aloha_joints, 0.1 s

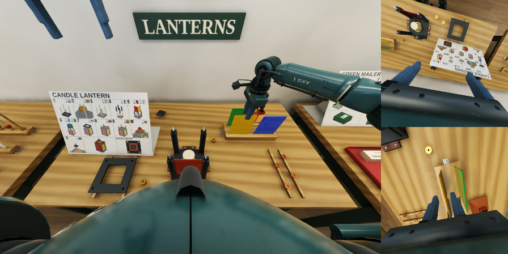R joints 87 43 -92 81 -91 86 -52, 536 -256 170, -1 0 -100, 100 -1 -1, 29. L joints 147 34 -127 77 -47 101 -148, 462 250 492, 0 0 -100, 0 100 0, 110. Torso joints 501. Base. Head 0 49. Camera 108 0 566, 66 0 -75, 0 -100 0
[2.559, 0.602, -2.224, 1.351, -0.829, 1.762, -2.588, 1.00, 1.516, 0.754, -1.604, 1.418, -1.593, 1.496, -0.900, 0.27, 0.501, 0.000, 0.000, 0.000, 0.001, 0.848]

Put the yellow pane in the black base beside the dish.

[2.559, 0.602, -2.224, 1.351, -0.829, 1.762, -2.588, 1.00, 1.488, 0.749, -1.612, 1.410, -1.610, 1.465, -0.902, 0.27, 0.501, 0.000, 0.000, 0.000, 0.001, 0.847]
